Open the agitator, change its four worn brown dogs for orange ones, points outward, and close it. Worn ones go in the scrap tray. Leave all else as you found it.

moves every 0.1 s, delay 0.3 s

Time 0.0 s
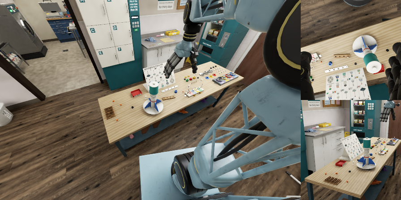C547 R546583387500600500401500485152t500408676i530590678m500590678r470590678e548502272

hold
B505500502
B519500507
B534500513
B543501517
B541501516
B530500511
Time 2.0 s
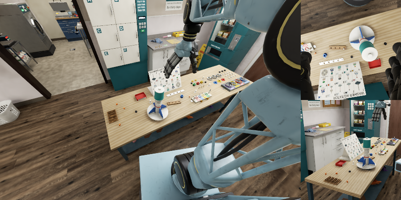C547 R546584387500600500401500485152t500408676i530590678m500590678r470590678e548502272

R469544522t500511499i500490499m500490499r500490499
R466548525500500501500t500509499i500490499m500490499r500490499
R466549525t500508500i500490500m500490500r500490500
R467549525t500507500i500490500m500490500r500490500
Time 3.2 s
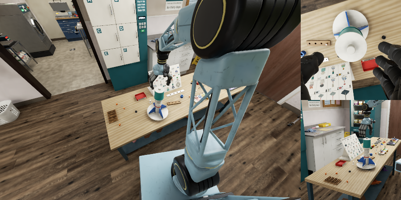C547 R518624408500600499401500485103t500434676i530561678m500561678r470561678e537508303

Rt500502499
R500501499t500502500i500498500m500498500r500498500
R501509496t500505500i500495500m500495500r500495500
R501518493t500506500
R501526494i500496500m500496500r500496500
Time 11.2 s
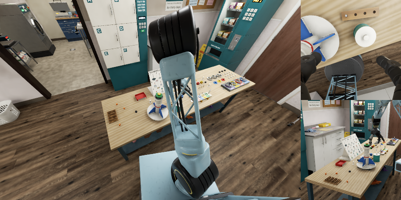C547 R558655414501600501600499496109t500429676i530624657m500562678r470625657e515522327

R469488494500540501500t500509500m500488500
R469488494500540500500t500510500m500488500
R469488493499541500500t500510500m500488500
R470489493499541500500t500509500m500488500
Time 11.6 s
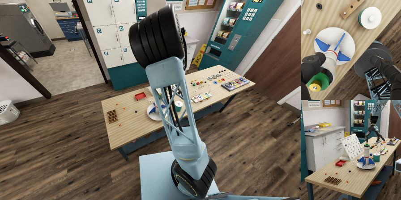C547 R545647411501600500580499441086t500438676i530624657m500548678r470625657e504522319

R469489493499541500500t500510500m500495500
R468490492499542501500t500511500m500495500e464516485
R471492494500538501500t500512500m500497500
R478496496500528500500t500512500e471516491
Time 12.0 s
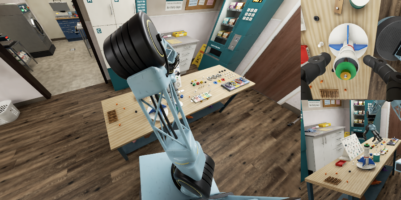C547 R532642408500600500532499405061t500448676i530624657m500534678r470625657e490525312

R487498497499517500500t500512500e475516497
R494499499499508500500t500502500i500500501m500494499r500499501e481515501
R497500499t500511497i500497503m500480494r500496504e489510501
R499500499500500501500t500502500i500500501m500501500r500500499e496504501
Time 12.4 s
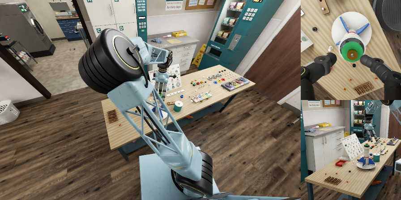C547 R520638406500600500479500402044t500461676i530624657m500529678r470625657e477531306

Rt500503499m500501500r500501499
Rt500500501m500511503r500503497
R501500500r500503497
Rr500504496
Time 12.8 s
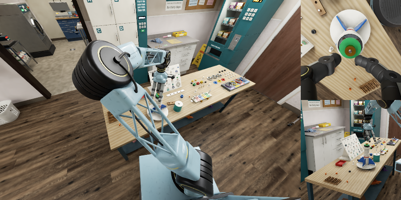C547 R518638405500600499472499404024t500470675i530623658m500517675r470622659e471535306

hold
hold
R501499500
hold
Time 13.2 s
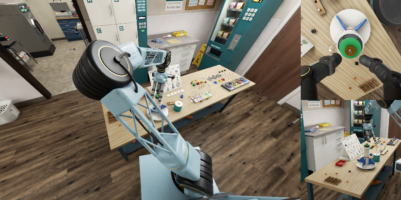C547 R518638405499600499472499404035t500469676i530625657m500528678r470621660e471535306

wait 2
R501509500
R502518500
R501522500
R500519499t500501500m500499500r500503497
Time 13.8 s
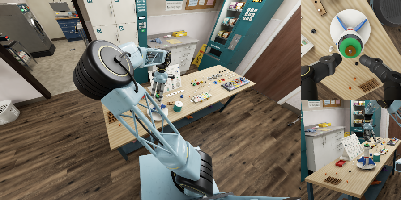C547 R519638405499600499472499404035t500469676i530625657m500528678r470621660e471535306

R500510499t500504500m500496500
R500503500
Rt500504500m500496500
Rt500504500m500496500
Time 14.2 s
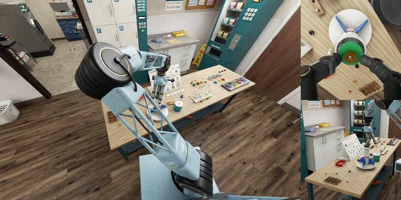C547 R519646405499600499472499404034t500470676i530625657m500528678r470621660e470538309

Rt500504500m500496500
Rt500499500m500499500
Rt500506498i500497502m500489496r500503498
Rt500514495i500493506m500478491r500499501
Rt500521492i500493506m500469486r500495504
Ri500492506m500471487r500492506
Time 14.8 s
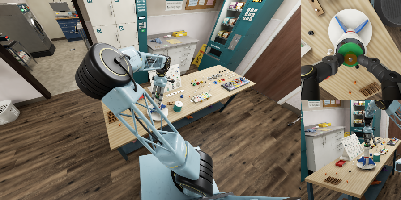C547 R519647405499600499472499404025t500474676i530625657m500523678r470620661e470538309

Rt500520492i500492506m500470486r500492506
Ri500492506r500492506
Ri500492505r500492505
R501500500500497500500i500492505r500492505
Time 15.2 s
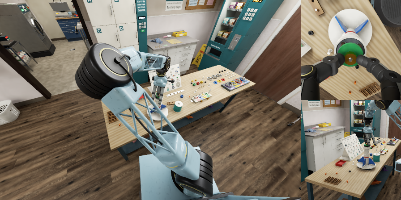C547 R519647405499600499472499404021t500476675i530617663m500521677r470617664e470538309

R501500500500480500500i500492505r500495503
R501500500500462500500i500492505r500494503
R501500500500453500500
R501500500500451500500
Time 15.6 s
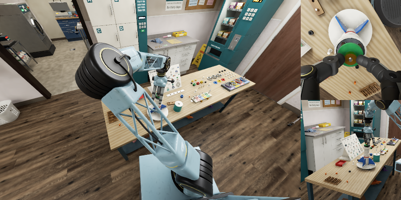C547 R519647405499600499474499404021t500476675i530607670m500521677r470607671e470538309

R500500500500463500500m500471487r500495502
R501501500500482500500
Rr500495502
hold
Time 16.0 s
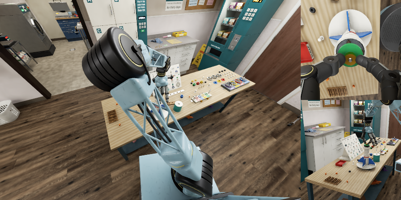C547 R519647405500600499527499404019t500477675i530600674m500520677r470601673e481529308

hold
R500502500500488500500
R500502500500468499500
R501502500500455500500e523486499
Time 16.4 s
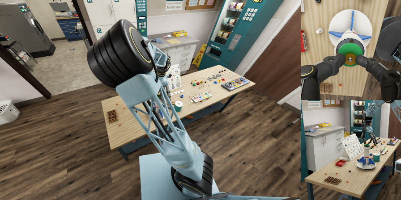C547 R519646405500600499550499413018t500477675i530599675m500519677r470596675e484527308

R501502500500451500500
R501502500500450500500
R501502500500450500500
R501502500500451500500
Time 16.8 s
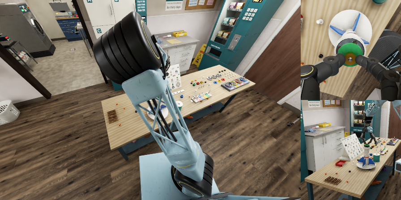C547 R519646405501600499579499439018t500477675i530599675m500519677r470595676e490523308

R501502500500452500500
R502502500500452500500e519494502
R502502500500453500500
R501503500500453499500t500517493m500476489
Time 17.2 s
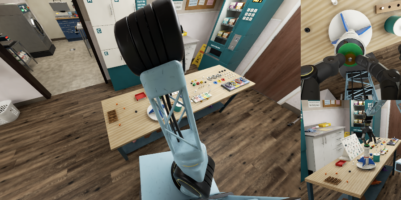C547 R519646406501600500600499507018t500477675i530599675m500519677r470595676e502517308

R501504500500454500500t500514495i500501499m500483493r500501500
R500506499500454500500t500505499i500502498m500489496r500504498
R500506499500455500500t500505499m500488495r500505498
R501506499500455500500t500506499m500486495r500505498
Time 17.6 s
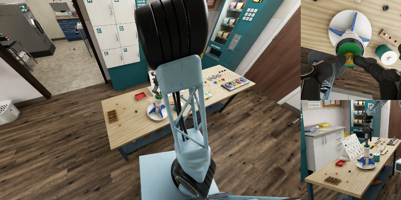C547 R519645406501600501571499570007t500483672i530599675m500513675r470595676e511514308

R501506499500455499500m500485494
R501507499500455499500t500507498m500484493r500500499e508499504
R502507499500455500500t500508497i500499501m500483492r500499500e507500504
R502507499500455500500
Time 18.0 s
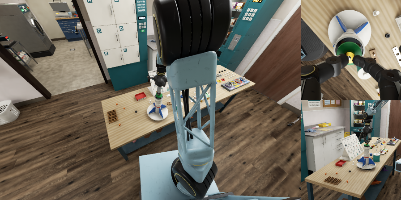C547 R519645406500600501512499599006t500484672i530601673m500513675r470600674e518513309

R502507499500455500500t500509497i500497501m500481491r500498501
R502507499500455500500t500510496i500497501m500480490
R503507499500455500500i500497501m500479489r500497502
R503507499500455500500
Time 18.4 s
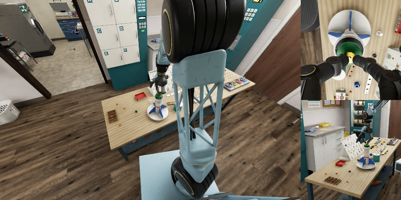C547 R518645406499600501448499585006t500484672i530601673m500513675r470600673e523512309

R503507500499455499500t500511496i500497501m500478489r500497502
R503507500499455499500
R503507500500455500500
R503507500500455500500
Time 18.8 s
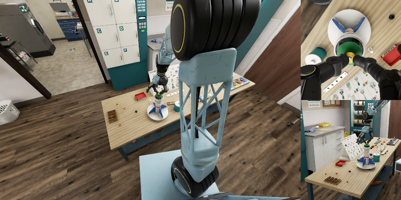C547 R518645406499600501409498542006t500484672i530598675m500514675r470598675e528511310

R503507500500455500500e504501505
R503507500499455500500
R503507501500455500500
R503507501500455499500
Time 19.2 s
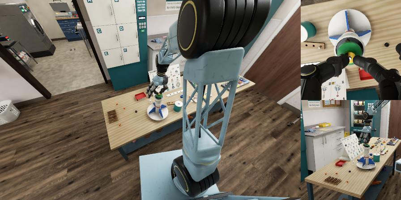C547 R518645406499600500405499468006t500485672i530595675m500514675r470596676e531511311

R503507501500455499500t500509497i500501500m500478490r500500499
R503507501500455500500t500502499i500509496m500488495r500510495
R503507501500457500500t500491503i500518490m500504501r500521487
R503507501500472500500t500485504i500523486m500512503r500522486
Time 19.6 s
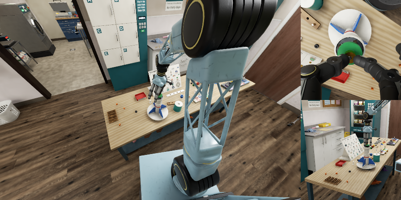C547 R518645405499600500445499416006t500485672i530595675m500514675r470596676e534511311

Rt500484504i500519487m500515503r500519486
Rt500481505i500514490m500515504r500512491
Rt500479505m500506501r500507494
R500505500499502500500t500486503m500501500
